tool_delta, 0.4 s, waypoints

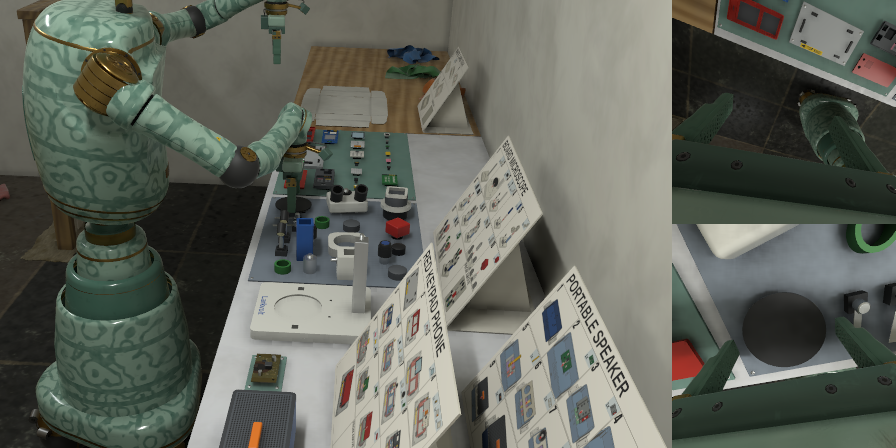R -85 796 1752, 0 100 0, -4 0 -100, 110. L -160 532 2192, 0 100 0, 10 0 -100, 110. Base. Camera 826, 1 44 90, 100 -3 0

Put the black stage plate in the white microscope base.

R500501508501500500500 L500500500 B500500500
